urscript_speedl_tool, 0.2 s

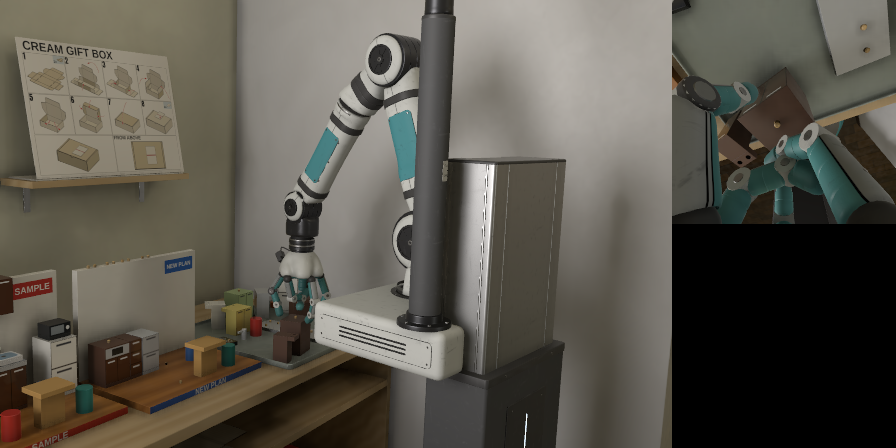R -70 435 1580, 0 100 0, 94 0 -35, 67, tips 0 -51 147, -14 4 121, 22 30 147, -22 30 147, 20 7 92. Base. Camera 534, 0 14 99, 100 -3 0

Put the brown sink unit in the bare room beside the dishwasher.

speedl(in_tool([-0.003, -0.003, 0.057, -0.01, 0.00, -0.01]), a=5)
rq_move(147)
set_thumb([0.000, 0.000, 0.000])
set_index([0.000, 0.000, 0.000])
set_middle([0.000, 0.000, 0.000])
set_ring([0.000, 0.000, 0.000])
set_little([0.000, 0.000, 0.000])
set_base([0.000, 0.000, 0.00])
